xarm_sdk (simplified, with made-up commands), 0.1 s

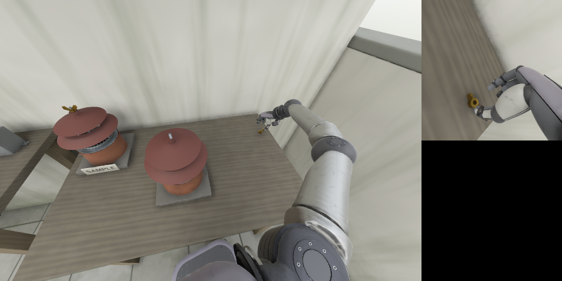R 538 -526 51, 0 1 -100, 98 17 0, 22, tips 13 15 105, 13 63 105, 6 36 63, -8 34 55. Base. Camera 123 -34 584, 61 -26 -75, -40 -92 0
arm.set_servo_cartesian([538.1, -525.8, 51.1, -179.8, -0.3, 100.0])
arm.set_gripper_position(231)
arm.move_thumb(12.6, 15.3, 104.6)
arm.move_index(12.8, 63.3, 105.3)
arm.move_middle(5.5, 36.5, 62.6)
arm.move_ring(-8.3, 33.8, 55.3)
base.move(0.0, 0.0, 0.0)

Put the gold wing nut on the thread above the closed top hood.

arm.set_servo_cartesian([538.0, -528.8, 40.9, -180.0, 0.3, 99.7])
arm.move_thumb(12.8, 15.3, 104.8)
arm.move_index(12.2, 63.3, 105.1)
arm.move_middle(5.2, 37.2, 62.3)
arm.move_ring(-8.3, 33.7, 54.7)
base.move(-0.1, 0.3, 0.0)
